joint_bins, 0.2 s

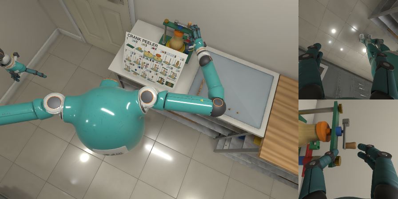R joints 117 133 -126 112 -132 -15 -137, 458 -537 284, 98 17 -7, 7 1 100, 48, tips 0 -33 146, 12 31 147, -12 31 147. L joints 105 127 -71 127 -60 103 -63, 232 430 277, 0 0 -100, 0 -100 0, 126, tips 0 75 145, 12 -74 147, -12 -74 147. Torso joints 477. Base. Camera -230 -209 1131, 30 -3 -95, -9 -100 0

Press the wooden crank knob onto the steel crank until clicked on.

120 134 137 135 125 130 131 112 128 124 128 128 134 128 128 134 128 128 129 128 128 128 128 128 255 128 128 128 128 128 128 128 128 128 128 128 128 128
